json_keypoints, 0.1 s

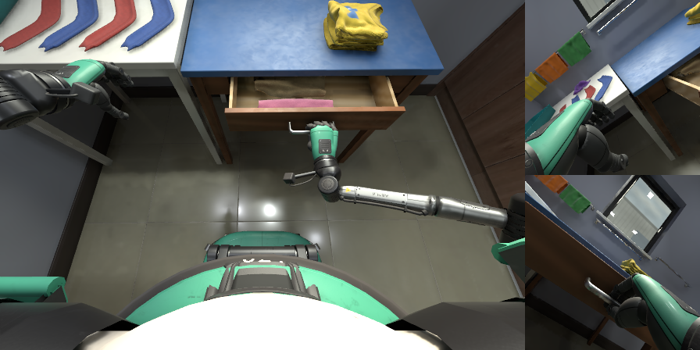R 509 -156 657, 71 0 -71, 71 0 71, 0, tips 16 49 122, 24 52 124, 5 45 122, -12 51 119, -27 64 109. L 497 331 820, 25 -5 -97, -97 0 -25, 68, tips 15 -5 124, 21 -88 125, 4 -88 126, -13 -88 122, -27 -89 109. Base. Head 0 56. Camera 163 -1 1178, 36 0 -93, 0 -100 0
{"right": {"points": [423.8, -156.1, 742.2, 501.6, -156.1, 650.3, 515.7, -156.1, 664.4], "thumb": [16.1, 48.7, 121.6], "index": [24.3, 52.1, 124.2], "middle": [5.4, 45.0, 122.2], "ring": [-11.5, 51.1, 119.5], "little": [-27.5, 64.4, 108.7]}, "left": {"points": [466.9, 337.4, 935.6, 454.7, 331.2, 808.5, 539.9, 331.1, 830.9], "thumb": [14.8, -5.2, 124.3], "index": [21.0, -88.1, 125.4], "middle": [3.7, -88.3, 125.6], "ring": [-12.9, -88.5, 121.8], "little": [-27.2, -89.5, 109.1]}, "base": [0.0, 0.0, 0.000], "head": [-0.001, 0.977]}

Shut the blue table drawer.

{"right": {"points": [438.1, -156.3, 746.9, 517.0, -156.1, 655.9, 530.9, -156.2, 670.2], "thumb": [20.1, 77.3, 104.8], "index": [19.5, 36.8, 117.3], "middle": [5.1, 41.3, 119.8], "ring": [-11.7, 51.8, 119.5], "little": [-27.4, 64.3, 108.7]}, "left": {"points": [466.8, 337.8, 935.4, 454.3, 331.5, 808.2, 540.1, 331.3, 830.7], "thumb": [14.8, -5.0, 124.5], "middle": [3.6, -88.5, 125.6], "ring": [-12.8, -88.3, 121.7], "little": [-28.0, -90.0, 109.0]}, "base": [-0.1, 0.0, 0.000], "head": [-0.001, 0.975]}
